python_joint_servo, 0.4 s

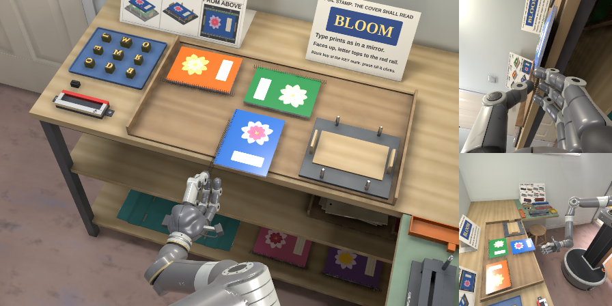R joints 42 98 38 100 -9 -94 155, 743 -4 20, 100 0 0, 0 -21 -98, 8, tips 0 -15 175, 30 5 176, 0 16 179, -30 6 176. Torso joints 823. Base. Camera -32 -344 1303, 56 19 -81, 32 -95 -1
arm.servo_j([0.737, 1.718, 0.670, 1.744, -0.165, -1.633, 2.700])
arm.gripper.move(0.008)
arm.move_thumb(0.000, -0.015, 0.175)
arm.move_index(0.030, 0.005, 0.176)
arm.move_middle(0.000, 0.016, 0.179)
arm.move_ring(-0.030, 0.006, 0.176)
torso.move(0.823)
base.move(0.000, 0.000, 0.000)

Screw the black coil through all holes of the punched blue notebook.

arm.servo_j([0.731, 1.714, 0.666, 1.744, -0.158, -1.637, 2.680])
arm.gripper.move(0.009)
arm.move_thumb(0.000, -0.017, 0.176)
arm.move_index(0.030, 0.007, 0.176)
arm.move_middle(0.000, 0.018, 0.179)
arm.move_ring(-0.030, 0.008, 0.176)
